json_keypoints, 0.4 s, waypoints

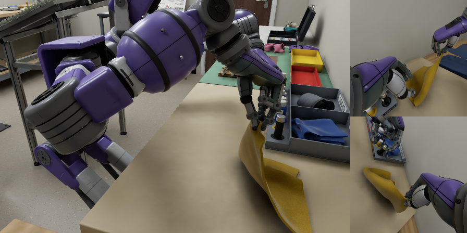R 534 -262 198, 16 -33 -93, 81 58 -6, 0, tips 14 40 125, 21 51 126, 7 50 126, -10 43 56. L 514 -63 168, -13 -53 -84, -92 37 -9, 29, tips 15 -25 124, 24 -69 125, 6 -69 125, -10 -40 66. Base. Camera 544 -778 455, -30 84 -45, 94 33 0
{"right": {"points": [515.1, -223.0, 309.7, 526.1, -268.2, 198.7, 542.3, -256.6, 197.4], "thumb": [13.6, 39.6, 125.2], "index": [21.2, 51.5, 126.0], "middle": [6.6, 50.1, 125.8], "ring": [-9.8, 42.7, 55.6]}, "left": {"points": [530.2, 0.7, 268.4, 491.5, -54.0, 165.9, 537.1, -72.4, 170.4], "thumb": [14.7, -24.8, 124.2], "index": [24.0, -69.0, 124.9], "middle": [6.3, -69.4, 125.3], "ring": [-9.9, -40.2, 66.0]}, "base": [0.0, 0.0, 0.000]}

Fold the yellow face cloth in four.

{"right": {"points": [508.7, -202.8, 341.2, 537.1, -258.3, 238.2, 550.8, -243.5, 236.0], "thumb": [18.7, 71.9, 109.7], "index": [19.1, 34.4, 118.4], "middle": [4.7, 35.4, 117.6], "ring": [-9.8, 42.7, 55.5]}, "left": {"points": [526.1, 15.8, 259.2, 484.2, -52.4, 166.4, 531.4, -67.6, 169.5], "thumb": [14.7, -24.7, 124.3], "index": [24.0, -69.2, 125.0], "middle": [6.3, -69.7, 125.5], "ring": [-9.9, -40.3, 66.1]}}
